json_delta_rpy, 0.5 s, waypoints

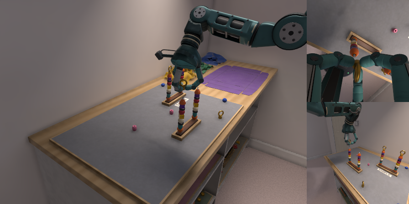R 597 94 206, 6 -3 -100, 3 -100 3, 12, tips 0 -16 136, 11 6 136, -13 7 136. Base. Camera 259 738 510, 52 -73 -44, -81 -59 2

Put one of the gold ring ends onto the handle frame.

{"arm": {"position": {"x": -5.8, "y": 2.7, "z": 0.2}, "rotation": {"roll": 0.0, "pitch": 0.0, "yaw": 0.5}, "grip": 0.00, "thumb": {"thumb_x": 0.0, "thumb_y": 2.5, "thumb_z": -1.8}, "index": {"index_x": -2.1, "index_y": -3.1, "index_z": -1.3}, "middle": {"middle_x": 2.8, "middle_y": -3.6, "middle_z": -2.5}}, "base": {"forward": 0.1, "left": 0.0, "turn_left": 0.0}}
